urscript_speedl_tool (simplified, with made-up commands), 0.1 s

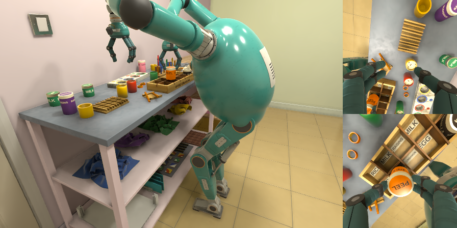R -11 204 1090, -1 100 1, 97 1 24, 48, tips 0 -33 145, 12 32 146, -12 33 146. L -222 123 877, 0 100 0, -95 0 31, 60, tips 0 39 145, 12 -38 146, -12 -38 146. Base. Camera 1167, -1 41 91, 100 3 0

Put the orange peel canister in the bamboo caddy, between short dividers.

right: speedl(in_tool([-0.013, 0.020, 0.003, -0.09, -0.01, 0.00]), a=5)
right: rq_move(187)
right: set_thumb([0.000, 0.000, 0.000])
right: set_index([0.000, 0.000, 0.000])
right: set_middle([0.000, 0.000, 0.000])
left: speedl(in_tool([0.000, 0.000, 0.000, 0.00, 0.00, 0.00]), a=5)
left: rq_move(131)
left: set_thumb([0.000, 0.000, 0.000])
left: set_index([0.000, 0.000, 0.000])
left: set_middle([0.000, 0.000, 0.000])
set_base([0.000, 0.000, 0.00])
